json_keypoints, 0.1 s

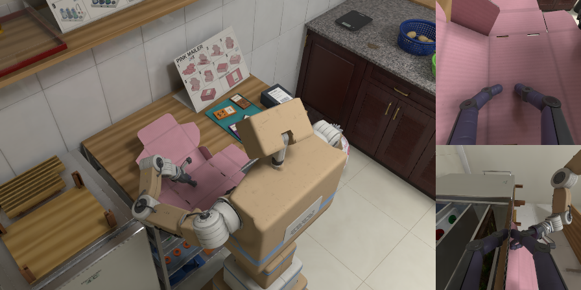R 260 -28 4, 47 88 -9, 4 8 100, 0, tips 0 -5 145, 0 8 146. L 426 31 18, 0 -56 -83, -100 1 0, 20, tips 0 19 145, 0 -18 146. Base. Camera -455 704 1484, 48 -46 -75, -69 -73 0
{"right": {"points": [204.3, -133.1, 14.4, 260.1, -28.3, -5.9, 260.9, -26.7, 14.0], "thumb": [0.0, -5.5, 145.3], "index": [0.0, 8.4, 145.8]}, "left": {"points": [426.2, 98.8, 117.1, 405.8, 31.2, 18.1, 445.9, 31.0, 18.1], "thumb": [0.0, 18.9, 145.3], "index": [0.0, -17.8, 145.9]}, "base": [0.0, 0.0, 0.000]}

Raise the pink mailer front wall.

{"right": {"points": [204.7, -133.2, 14.6, 260.2, -28.3, -6.0, 261.0, -26.8, 14.0], "thumb": [0.0, 8.0, 138.5], "index": [0.0, -10.4, 136.2]}, "left": {"points": [425.6, 98.4, 109.7, 410.3, 31.5, 10.1, 440.8, 31.4, 10.1], "thumb": [0.0, 13.9, 144.3], "index": [0.0, -10.3, 143.9]}, "base": [0.2, 0.1, 0.000]}
